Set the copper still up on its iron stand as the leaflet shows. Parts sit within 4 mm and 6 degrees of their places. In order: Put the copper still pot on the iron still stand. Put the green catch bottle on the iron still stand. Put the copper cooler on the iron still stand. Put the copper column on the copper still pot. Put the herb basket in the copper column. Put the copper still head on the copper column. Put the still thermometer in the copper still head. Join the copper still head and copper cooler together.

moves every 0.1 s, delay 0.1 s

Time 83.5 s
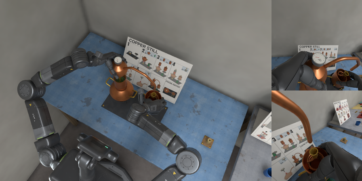C565 R522772366494576564600508499091t515493624i521599625m504599625r488598622l472597606e553728279 L480733391562572468462492408082t516504625i521406625m503407626r488410621l473411609e373733361

Rt500510503i500491502m500497501r500499500l500498501 L500497498500501498500
Rt501533504i499481502m500496501r500498500 L501498499500501498500
Rt502544502i499476501m500489500r500493501 L500498499
R500497499t501540501m500487499 L500498499500500499500
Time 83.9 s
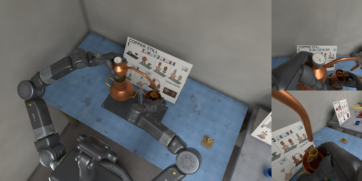C565 R522772366495576565600508498089t515493624i521597626m504597626r487595621l472593608e553728279 L480733391563570467461493408082t516504625i521406625m503407626r488410621l473411609e372734362

R500486499500498500500t501540501i499472499m500481498r501491501l500497501 Lt499459500m504515498
R501476499500495500500
R501473498501489500500i500472499
R502481498500484500500
